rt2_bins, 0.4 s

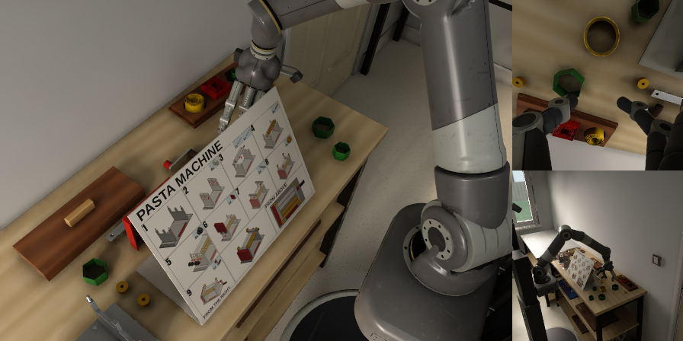R 599 -231 96, 11 0 -99, -15 99 -2, 61, tips 0 -43 176, 30 125 157, 0 41 178, -30 125 157. Base. Camera 199 518 915, 27 -55 -79, -86 -50 5

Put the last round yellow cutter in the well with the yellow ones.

0 71 120 120 127 119 128 152 128 128 128 128 128 128 128 128 128 128 128 128 128 128 128
